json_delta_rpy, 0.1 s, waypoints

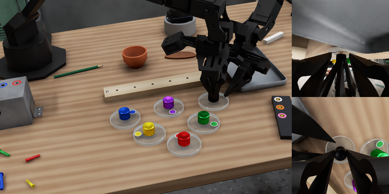R 400 -22 752, 0 0 -100, 90 -43 0, 24. L 381 0 742, 46 -68 -58, 83 56 0, 36. Camera 1090 -263 1258, -81 10 -57, 18 98 -9

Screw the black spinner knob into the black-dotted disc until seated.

{"right": {"position": {"x": -0.6, "y": 0.0, "z": 0.4}, "rotation": {"roll": 0.0, "pitch": 0.0, "yaw": 11.5}, "grip": 0.48}, "left": {"position": {"x": 0.3, "y": 0.4, "z": 0.3}, "rotation": {"roll": 0.3, "pitch": 0.1, "yaw": -0.1}, "grip": 0.56}}
